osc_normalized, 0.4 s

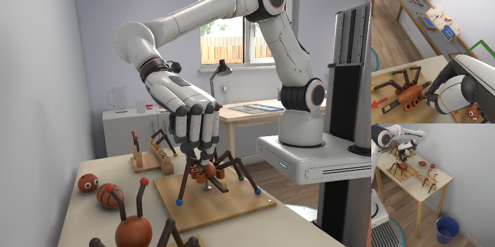R 508 311 816, -2 4 -100, -68 73 4, 0, tips 22 54 176, 23 81 178, 9 64 89, -14 61 80, -31 59 73. Base. Camera 582 763 992, -12 -97 -21, -99 13 -5

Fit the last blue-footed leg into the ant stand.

[0.006, 0.005, -0.016, 0.053, -0.015, 0.014, 0.99, 0.000, 0.000, 0.000, 0.000, 0.000, 0.000, 0.000, 0.000, 0.000, 0.000, 0.000, 0.000, 0.000, 0.000, 0.000, 0.000, 0.000, 0.000]
